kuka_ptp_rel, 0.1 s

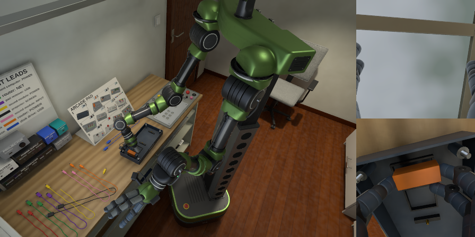R joints -11 20 57 34 -98 58, 512 -77 44, 0 0 -100, 66 -76 0, 45, tips 0 -32 145, 12 35 147, -12 24 145. L joints 29 8 133 0 -98 0, 565 488 504, 87 48 -13, -11 -6 -99, 126, tips 0 75 145, 12 -74 147, -12 -74 147. Torso joints 765. Base. Camera 484 739 1184, -21 -66 -72, -97 24 7

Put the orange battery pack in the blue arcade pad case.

R: PTP_REL {A1 -0.14, A2 -0.16, A3 0.20, A4 0.05, A5 0.04, A6 0.14}
R: GRIP(29.8)
